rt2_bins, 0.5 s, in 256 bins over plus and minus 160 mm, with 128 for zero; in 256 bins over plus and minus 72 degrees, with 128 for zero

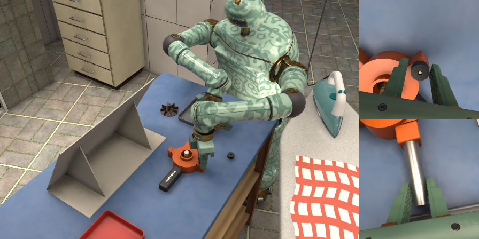R 563 176 840, 53 19 -83, 33 -94 0, 24. L 671 305 867, 0 1 -100, 49 87 1, 33. Base. Camera 1200 868 1722, -46 -60 -66, -79 61 0

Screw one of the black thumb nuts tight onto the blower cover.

0 128 128 128 128 128 128 255 128 128 128 128 127 229 178 128 128 128
